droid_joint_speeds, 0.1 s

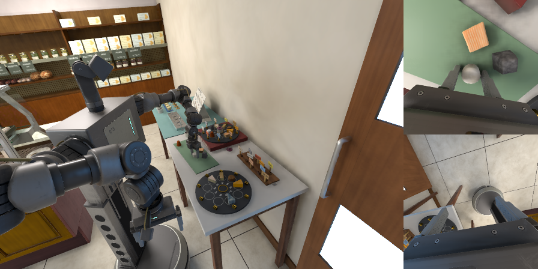R joints 135 52 -130 129 -71 18 -137, 410 -359 1141, 0 0 -100, -88 -47 0, 110. L joints 81 61 -116 122 -63 -21 18, 354 384 882, 0 0 -100, 78 -63 0, 49. Torso joints 834. Base. Camera 628 -663 1667, -17 85 -50, 99 14 -9

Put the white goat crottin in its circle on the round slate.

[0.00, 0.00, 0.00, 0.00, 0.00, 0.00, 0.00, 0.00, 0.00, 0.00, 0.00, 0.00, 0.00, 0.00, 0.00, 0.58, 0.000, 0.000, 0.000, 0.00]
